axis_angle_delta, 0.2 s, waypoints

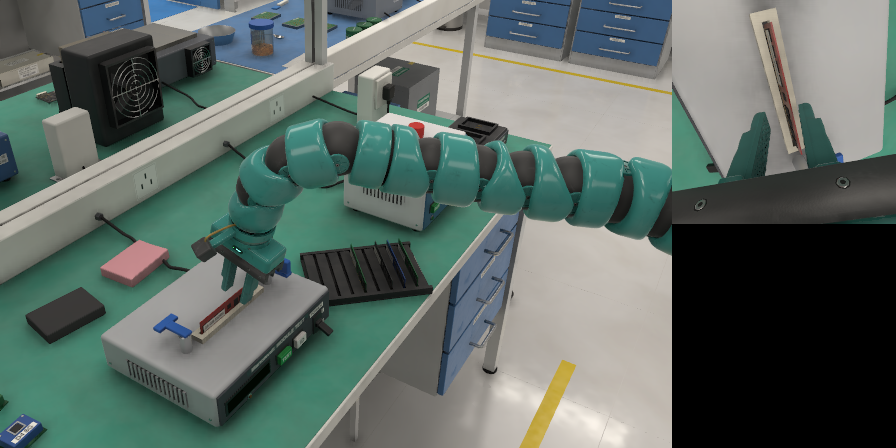R 793 -481 133, 20 -20 -96, 68 -68 28, 28. Camera 826 359 797, -19 -82 -55, -98 22 1

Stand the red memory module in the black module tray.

position: 0.0 0.0 0.0; rotation: -0.73 -0.68 0.01 0.1
